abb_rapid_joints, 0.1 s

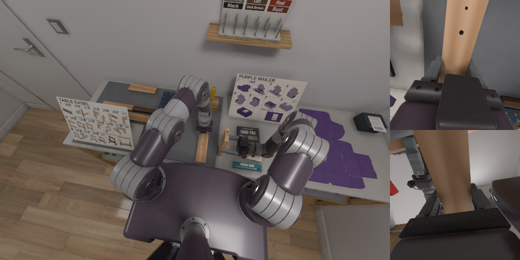R joints 25 72 36 78 -114 -87 -5, 337 -91 185, 1 100 0, -100 1 0, 70. L joints -21 76 -1 89 -164 -23 6, 429 23 69, -14 -6 -99, -1 100 -6, 60. Torso joints 870. Base. Head 10 62. Camera 7 9 927, 46 8 -88, 17 -99 0
T_ROB_R: MoveAbsJ [24.6,72.1,35.7,77.9,-113.6,-87.4,-5.3], vmax, fine, tool0;
T_ROB_R: g_MoveTo 69.7;
T_ROB_L: MoveAbsJ [-21.0,75.7,-1.2,89.5,-164.3,-22.8,6.5], vmax, fine, tool0;
T_ROB_L: g_MoveTo 59.7;
Set_torso [869.8];
Set_base [0.0,0.0,0.0];
Set_head [9.6,62.1];

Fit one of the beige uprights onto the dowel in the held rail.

T_ROB_R: g_MoveTo 59.5;
T_ROB_L: MoveAbsJ [-20.1,76.6,-0.5,88.7,-159.7,-21.7,2.1], vmax, fine, tool0;
T_ROB_L: g_MoveTo 49.6;
Set_base [-0.1,0.1,0.0];
Set_head [9.7,62.0];
